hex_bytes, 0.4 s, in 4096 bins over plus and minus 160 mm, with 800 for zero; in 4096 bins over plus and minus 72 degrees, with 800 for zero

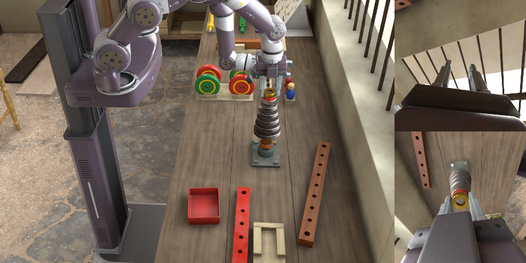R 202 790 1231, 1 100 0, -100 1 5, 40. L 293 818 1417, 97 10 -22, 24 -45 86, 42. Base. Camera 1869, -3 61 79, 100 5 0

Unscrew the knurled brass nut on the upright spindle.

7F37FC7FE8027FE2B4AE18008008008008008008EA800800800
